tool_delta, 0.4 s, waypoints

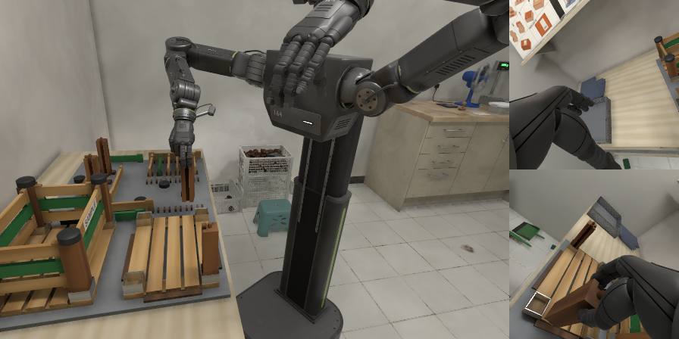R -172 350 777, 0 100 1, 8 1 -100, 29, tips 13 17 104, 20 59 105, 5 59 105, -8 34 48, -18 34 43. L 66 70 399, 0 100 0, 72 0 69, 81, tips 13 10 103, 18 -89 104, 3 -90 105, -11 -90 102, -24 -88 86. Base. Camera 570, 3 42 91, 100 -7 0

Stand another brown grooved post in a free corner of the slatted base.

R543508522500500479485t501515497i499493499m500493498r500500500l500500500 L499500500500500500500 B500500500
